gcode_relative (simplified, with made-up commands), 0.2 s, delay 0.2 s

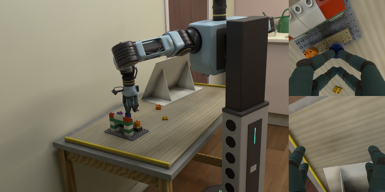R 352 -298 928, 0 0 -100, 0 100 0, 112, tips 19 -66 131, 19 66 131, -19 66 131, -19 -66 131. L 322 355 868, 0 0 -100, 97 -24 0, 5, tips 18 9 131, 19 -11 132, -19 -5 131, -19 5 130. Base. Camera -973 1199 1465, 77 -55 -32, -60 -80 -7

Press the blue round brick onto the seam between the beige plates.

T2 G91 G1 X-2.5 Y1.3 Z-5.1 A0.0 B0.0 C7.9 S0.0
